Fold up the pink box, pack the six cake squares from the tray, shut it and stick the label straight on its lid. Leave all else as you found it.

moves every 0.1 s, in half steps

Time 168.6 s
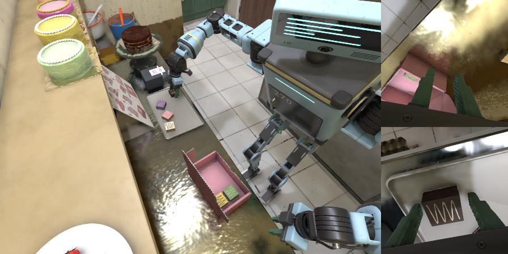C552 R465712480481598491541500409070e533633531 L557680290468593519449500414030e653626272

hold
R500500500500500500497
R500500500
R500500500500500500497
hold
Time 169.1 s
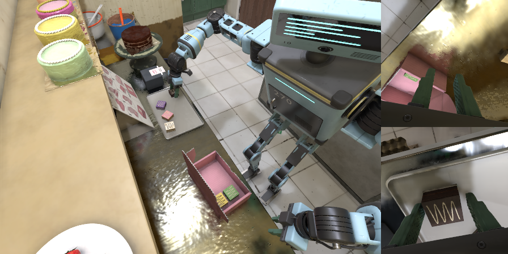C552 R466712480481598491541500409064e533633531 L557680290468593519449500414030e653626272

R500500500500500500497
hold
R500500500500500500497
hold
R500500500500500500497
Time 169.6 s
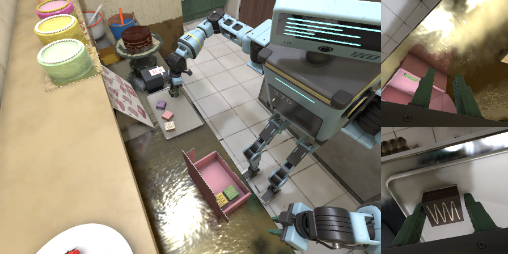C552 R466712480481598491541500409055e533633531 L557680290468593519449500414030e653626272

hold
R500500500500500500497
hold
R500500500500500500497
hold
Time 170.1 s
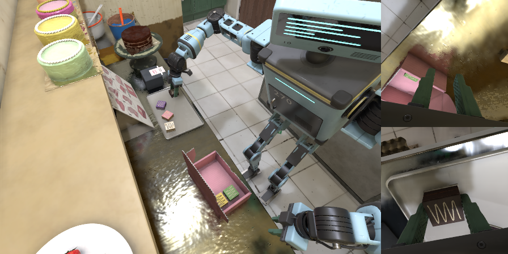C552 R466712480481598491541500409049e533633531 L557680290468593519449500414030e653626272

R500500500500500500497
hold
hold
R500500500500500500497
hold
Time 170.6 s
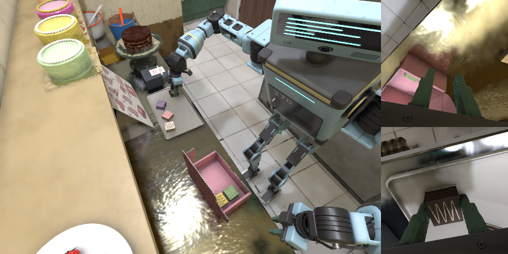C552 R466712480481598491541500409045e533633531 L557680290468593519449500414030e653626272

hold
R500500500500500500497
hold
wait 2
R500500500500500500497
R500500500500500500496
